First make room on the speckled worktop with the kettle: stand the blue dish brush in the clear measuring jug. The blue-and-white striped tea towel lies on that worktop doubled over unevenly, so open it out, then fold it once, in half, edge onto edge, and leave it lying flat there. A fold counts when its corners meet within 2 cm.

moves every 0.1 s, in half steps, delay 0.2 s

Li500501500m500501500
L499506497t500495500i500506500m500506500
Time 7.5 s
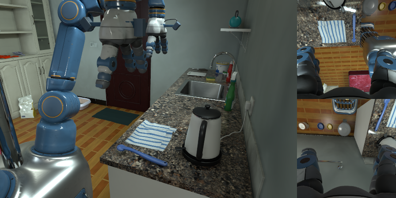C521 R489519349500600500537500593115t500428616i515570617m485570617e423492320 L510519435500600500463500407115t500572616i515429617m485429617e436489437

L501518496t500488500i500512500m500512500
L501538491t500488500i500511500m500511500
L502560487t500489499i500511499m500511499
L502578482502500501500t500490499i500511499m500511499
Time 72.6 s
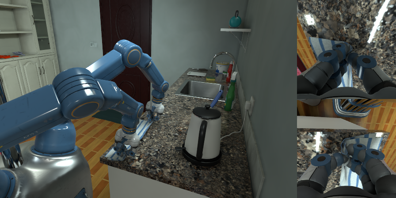C521 R479626422483598507409482537000t500492610i516509613m484509614e461536356 L511625501483598507591518464000t500508616i517494619m482494619e481524451

R513504494499500497500 L513502494499500497500
hold
hold
hold
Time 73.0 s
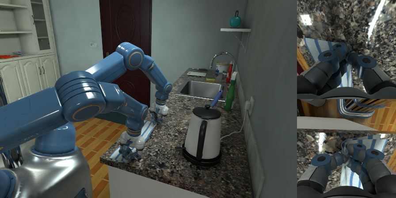C521 R485628419487599505408486537000t500492610i516509613m484509614e462537356 L517627498486599506592515463000t500508616i517494619m482494619e483526450

hold
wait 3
R500500500 L500500500498500499500
R503500499499500497500t500498501i500502501m501502501 L502500501t500492493i498505497m502505497
R504500501499500494500t500479506i500520505m501520505 L503500502498500496500t500511501i498485503m502485503
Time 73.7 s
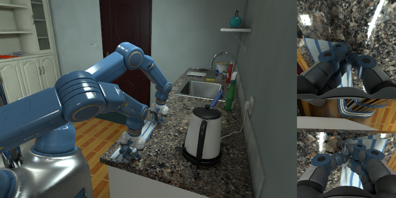C521 R485628419487599505408486537000t500492610i516509613m484509614e462537356 L517627498487599506592515463000t500508616i517494619m482494619e483526450

R506498502497500493500t500461506i500534505m501534505 L506502502497500493500t500531502i498464502m502464502
R508498503496500492500t500460504i499535503m500536503 L507500500498500492500t500542501i498458500m503458500
R509500501497500491500 L510500499497500491500t500534499i499466498m501466498
R509500501497500491500t500484499i500518499m500518499 L509500501497500491500t500521497i499481496m501480496
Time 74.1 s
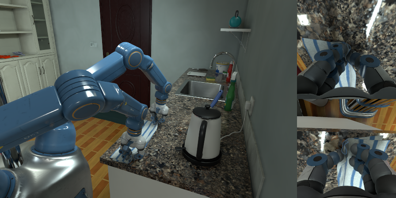C521 R486628419490599504408489537021t500478616i516522617m485522617e462536357 L518628499489599504592511463007t500515617i516486620m484487621e482526451

R510498499497500491500 L509502501497500491500t500511498i500487497m500487497
R513498499497500491500 L510502499497500491500t500506499i500492498
R516500498496500488500m500503499 L510500499496500492500m500494499
R517500497496500488500 L512500496494500491500
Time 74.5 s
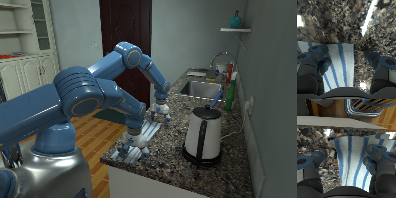C521 R489628420497600501407497537075t500450616i515548618m485548618e460535359 L520628499496600502593504463071t500548617i515455618m485455619e481526453

R519498493496500488500 L515500496495500489500
R523498491495500489500 L515500496497500491500
R523498491495500489500 L517498492497500491500
R524498489495500489500 L519498493497500491500
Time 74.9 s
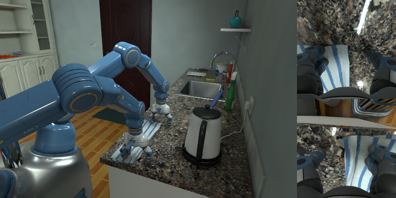C521 R492628419506600498407506537079t500448616i515550618m485550617e458534361 L523628498503600498593497463079t500551616i515450618m485450618e479526455

R524496489495500489500 L517500492497500491500
R524498489497500491500 L516500494497500491500
R524498489499500494500 L516496494497500491500
R520490492497500493500m500499500 L513490494495500489500
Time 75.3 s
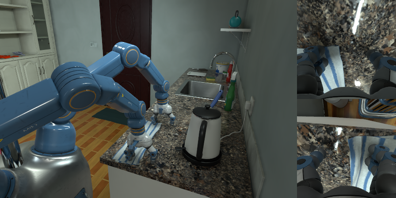C521 R498628417513599494408514537080t500448616i516551618m485551617e458533363 L527628497510599496592489463080t500552616i515449618m485449618e479526456

R513482494496500492500 L507482497496500488500
R500466500497500491500 L498468499494500487500
R488456504497500491500 L492454502495500489500
R477444509497500491500 L485444504496500492500
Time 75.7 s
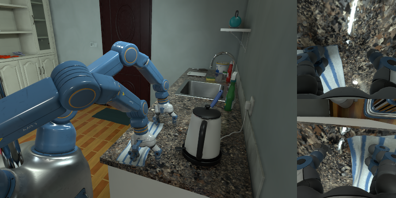C521 R502626415518598493409519537080t500448616i516551618m485551617e457532363 L530627496516598493591482464080t500552616i515449617m485449618e476524458

R468436512 L482438509
R464436514 L479438510
R464444514501500503500 L478444507
R473460511 L484458506501500503500
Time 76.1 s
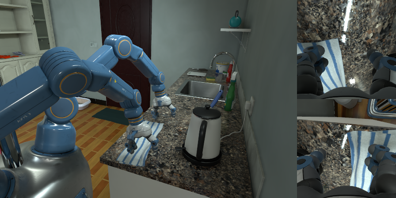C521 R498614417524597491410526536080t500448616i516551618m485550617e451523363 L527614497524597490590474464080t500552616i515449617m485449618e470517458

R483476508 L489472505
R492488504
L499496502
hold
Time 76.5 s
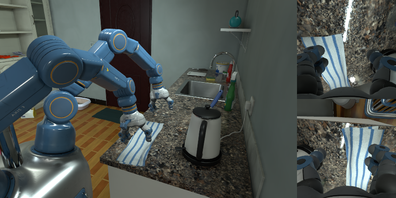C521 R492605419523597491410525536080t500448616i516551618m485550617e448517362 L523605498523597490590475464080t500552616i515449617m485449618e465512456

hold
R494508498503500499500
R487520498507500497500
R477534499513500494500
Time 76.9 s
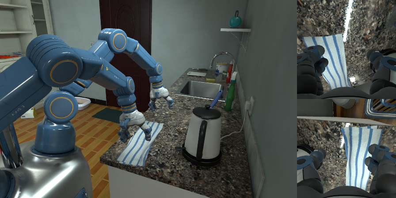C521 R491605419523597491410525536080t500448616i516551618m485550617e447517362 L523604498522597490590476464080t500552616i515449617m485449618e465511456

R469546499517500492500
R465554498518500491500
R465560498517500492500
R474552499513500494500
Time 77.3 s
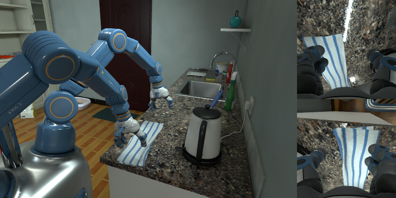C521 R486613419528596501411525539080t500448616i516551618m485550617e446515361 L523604498522597490590476464080t500552616i515449617m485449618e465511456

R484542499508500498500
R493532500
R497522501501500498500
R500512500
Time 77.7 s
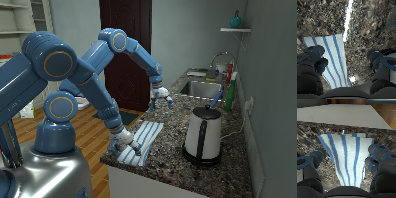C521 R481624419530595509412524541080t500448616i516551618m485550617e444515365 L523605498522597490590476464080t500552616i515449617m485449618e465511456

R500506500
hold
Ri500501500
L500500500
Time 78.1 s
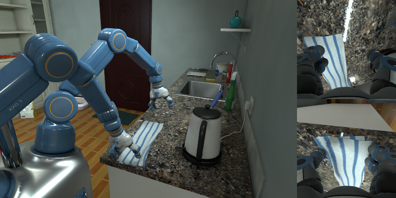C521 R481626419531595509412525541079t500448616i515550617m485550617e443516367 L523604498523597490590476464080t500552616i515449617m485449618e465511456

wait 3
R504504498
R505504496
R508504496i500501501
R509504494i500500501
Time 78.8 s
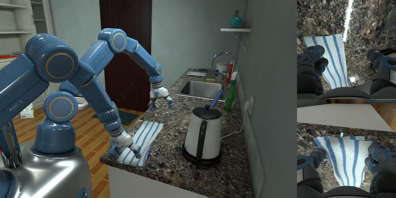C521 R481626419531595510412524541079t500448616i515550617m485550617e444516367 L523604498522597490590476464080t500552616i515449617m485449618e465511456

R510504492
R510504492
R512504493i501496501
R509504494i502495501
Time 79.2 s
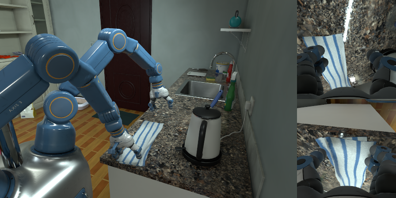C521 R482626418530595510412524541081t500448616i514554617m485550617e445516366 L523604498523597490590476464080t500552616i515449617m485449618e465511456

R506504494i502494501 L500500500
R505504496i503494501
Ri503493501
hold
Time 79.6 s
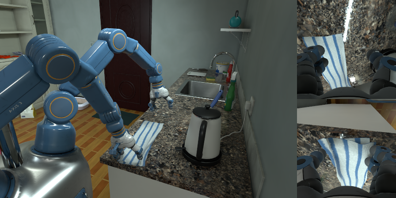C521 R483626417530595510412524541081t500448616i513554617m485550617e445516365 L523604498522597490590476464080t500552616i515449617m485449618e465511456

Ri503494500
Ri503495500
R501504498498500499500
Ri503498500
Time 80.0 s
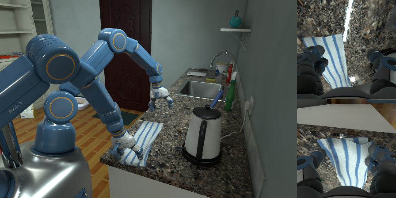C521 R484626417530595510412524541079t500448616i515550618m485550617e445516365 L523604498522597490590476464080t500552616i515449617m485449618e465511456

hold
Ri502500500
R501498498i502501500
R501494498i502502501
R501488498i501502500
R500482500i498503500
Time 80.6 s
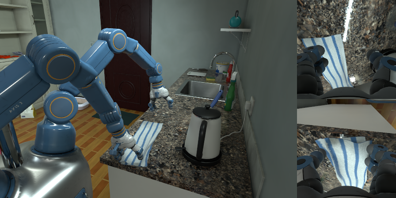C521 R484626417531595509412524541078t500448616i516547617m485550617e445517365 L523605498522597490590476464080t500552616i515449617m485449618e465511456

R500482500
R500484500
R500490500
R500494500
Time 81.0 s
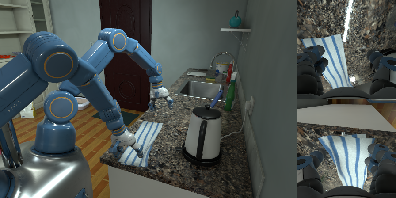C521 R484623417531595509412525541079t500448616i516550618m485550617e445515364 L523604498522597490590476464080t500552616i515449617m485449618e465511456

hold
hold
hold
R500500500502498501500t500505500i500495500m500494500
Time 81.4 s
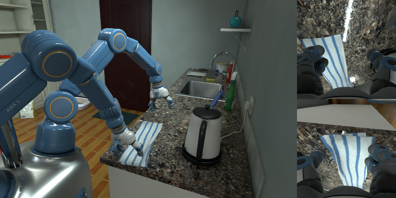C521 R484622417531595509412525541080t500448616i515550617m485550617e444514363 L523605498522597490590476464080t500552616i515449617m485449618e465511456

R500500500502496504500t500510500i500489500m500489500
R501502498503494507500t500511500i500488500m500488500
R503504495506492509500t500511500i500488500m500488500
R503506495509490511500t500502500i500499500m500498500
R503506495510488514500t500507498i500494499m500494499
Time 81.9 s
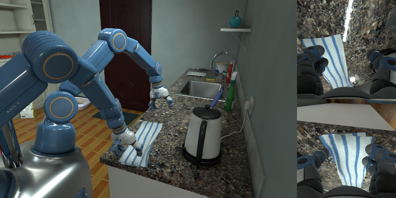C521 R484622417528595511411522539065t500455616i515543618m485543617e446515361 L523604498522597490590476464080t500552616i515449617m485449618e465511456

R503506495509488516500t500505500i500496500m500496500
R503508495509488516500t500505499i500496499m500497499
R503508495508488513500t500510498i500492499m500492499
R503510495509488511500t500501500i500499500m500499500
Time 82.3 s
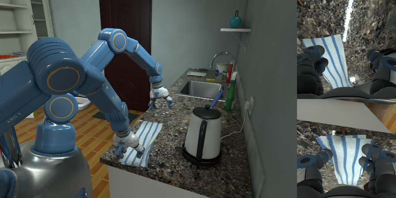C521 R485623415517597519406510533052t500462616i515537617m485537617e454519351 L523604498522597490590476464080t500552616i515449617m485449618e465511456

R502510497506492509500t500506498i500495499m500495499
R501512498504494508500t500497501i500501501m500501501
R500514500
R500514500
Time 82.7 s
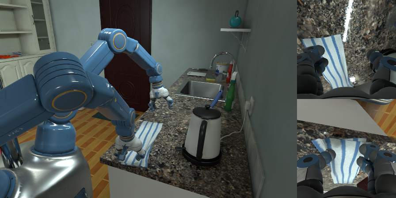C521 R486625414507596526403500525043t500468615i515533617m485533617e460526343 L523604498522597490590476464080t500552616i515449617m485449618e465511456

R500512500
R500510500
R500506500
R498504499
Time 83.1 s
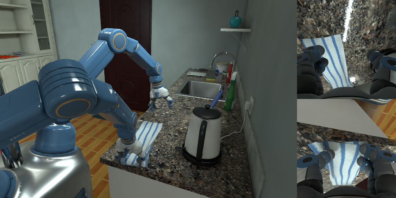C521 R486628414505596527403498524045t500465616i515534618m485533617e462528342 L523605498522597490590476464080t500552616i515449617m485449618e465511456

hold
hold
hold
R500504500501500503500
R500504500500500507500
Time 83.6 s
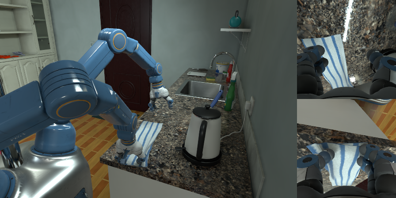C521 R486629414505596527403498524046t500465616i515533617m485533617e462529342 L523604498522597490590476464080t500552616i515449617m485449618e465511456

Ri501501500
R500504500501500503500
hold
hold
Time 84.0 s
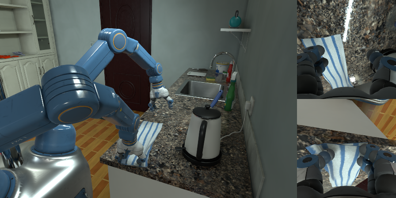C521 R486629414501596527403495524045t500465616i515533617m485533618e463531341 L523605498522597490590476464080t500552616i515449617m485449618e465511456

R503504499t500496500i501504500m500503500
Rt500490500i501510500m500509500
R504504498t500485500i501515500m500511500
R507504497t500484500i501515500
R507504497t500486500i500509500
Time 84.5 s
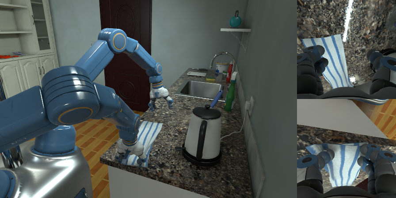C521 R486629414501596528403494524049t500464615i515536617m485536618e463531341 L523604498522597490590476464080t500552616i515449617m485449618e465511456

R507504497t500489500i499501500
Ri499497500
R504504498t500496500
Rt500499500
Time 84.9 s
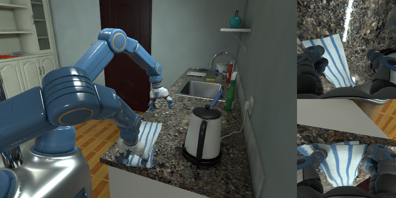C521 R487629414501596528403495524073t500450615i516548617m485544618e463532341 L523604498522597490590476464080t500552616i515449617m485449618e465511456

Rt500505501i500497500m500496500
Rt500513500i500492499m500491499
Rt500520498i500487498m500486497
Ri500488498m500487497
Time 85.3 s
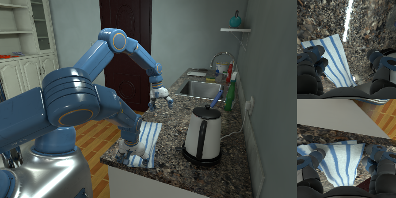C521 R488629414502596528403495524075t500448615i515545617m485544618e464532340 L523604498522597490590476464080t500552616i515449617m485449618e465511456

R497504501t500499501i500505501m500507501
Rt500492501
Rt500488502
Rt500489500
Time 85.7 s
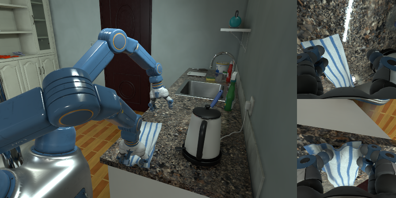C521 R488629414502596528403495524048t500463615i515535616m485533616e464532340 L523605498522597490590476464080t500552616i515449617m485449618e465511456

hold
Rt500493500
hold
hold
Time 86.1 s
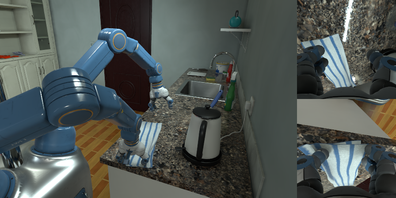C521 R488629414502596528403495524067t500454616i515544618m485544618e464532340 L523604498523597490590476464080t500552616i515449617m485449618e465511456

Rt500499501
hold
R501502498499500504500t500501501
R501500498501500510500
R501498498501500517500t500502500
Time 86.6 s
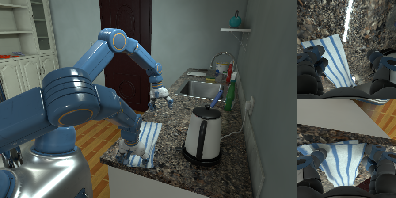C521 R488629414501596528403495524071t500450616i515545618m485544618e464532340 L523604498523597490590476464080t500552616i515449617m485449618e465511456

R502498501501500520500
R499500504502500516500t500502500
R497502508502500511500t500503500
R494504516
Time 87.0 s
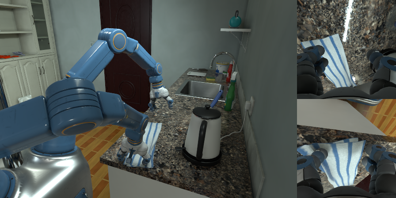C521 R489628414493596528404486523071t500451616i515545618m485544618e466536338 L523604498522597490590476464080t500552616i515449617m485449618e465511456

R496506521
R496506524499500504500t500502500
R496504524t500502500
R494504523
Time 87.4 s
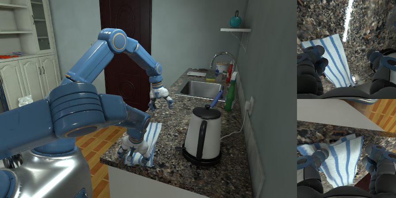C521 R489628417489595529404482524068t500454616i515545618m485544618e466538339 L523604498522597490590476464080t500552616i515449617m485449618e465511456

R495502518
R494494513
R494484508
R492472504t500499500
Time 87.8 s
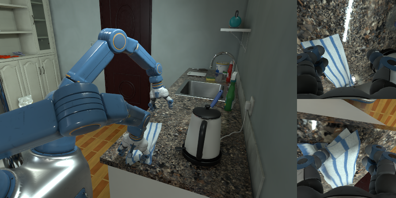C521 R488627421488595528405481524067t500455616i515545618m485544618e466540343 L523605498522597490590476464080t500552616i515449617m485449618e465511456

R491468503
R492472504
R496482502
R497492501
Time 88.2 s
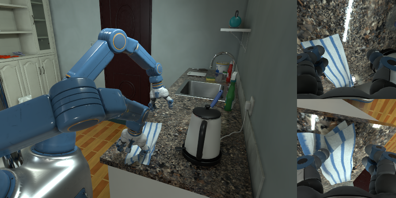C521 R486622422488595528405481524067t500455616i515545618m485544618e465537343 L523604498522597490590476464080t500552616i515449617m485449618e465511456

hold
hold
R498500499t500496500i500504500m500504500 L496500488t500505500i500496500m500496500
R495500497t500490500i500509500m500510500 L494502472499500502500t500511500i500490500m500490500
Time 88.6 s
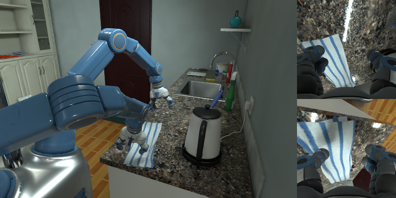C521 R486620422488595528405481524067t500454616i515545618m485544618e465536342 L523605498522597490590476464080t500552616i515449617m485449618e465511456

R490502493501498498500t500485500i500514500m500515500 L487506451t500516500i500486500m500487500
R487504491t500483500i500516500m500516500 L482508430499502504500t500515500i500486500m500486500
R484504492499498497500t500482499i500519499m500519499 L479508412498504506500t500509500
R481504489499498497500 L477510401498504506500t500505500i500494500m500493500
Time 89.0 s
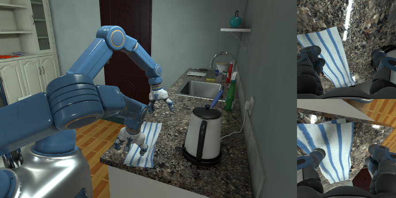C521 R485621421488595529404481523087t500444616i515554618m485554618e465535342 L521606490521597490590476464101t500563617i515439618m485440618e464509453

R481504489501498496500t500492499 L476512395497502505500t500503499i500496500m500495500
R480504487 L476512395496502507500
R479504488501498498500t500498500 L479514395497504508500
R481504489501498498500 L484516394497504508500m500501500
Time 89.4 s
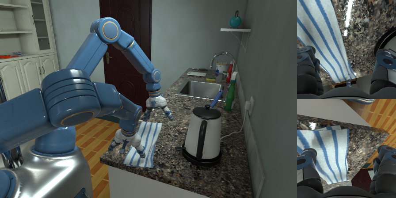C521 R481622419490595529404484521115t500429615i515570617m485570617e464532340 L517608468517598488591480463115t500571616i515430618m485429618e460502447

R481506489499498497500 L490518392496504507500
R481506489501498496500 L493518395496504507500
R481504489501498496500 L495520396497502505500e515502477
R481504489499496497500 L496520397498502506500e521504476
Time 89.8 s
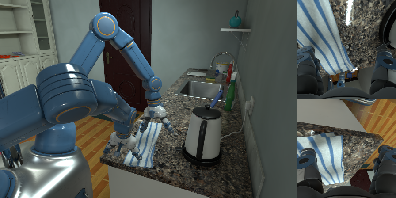C521 R477623417491595529403485520115t500428615i515570617m485571617e462529339 L514611448512598486590483461115t500572616i515429618m485430618e459499441

R481504489 L500518399498502506500e525506469
R482504488501498498500 L502518403498502503500e527506463
R480506487499498497500 L501518407498502503500e529506459
R479504488499498497500 L500516413
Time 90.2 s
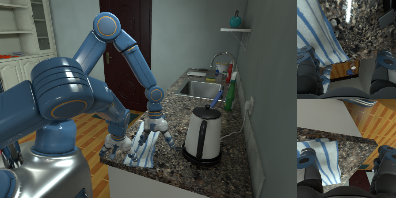C521 R473624415493596529402487518115t500428615i515570617m485571617e461527338 L513616425507598484590487459115t500572616i515429618m485430618e464499435

R481504492502498497500 L500514423
R486504493501498498500 L500512435
R490502493 L502508453
R493500496498500499500 L502504472499502502500
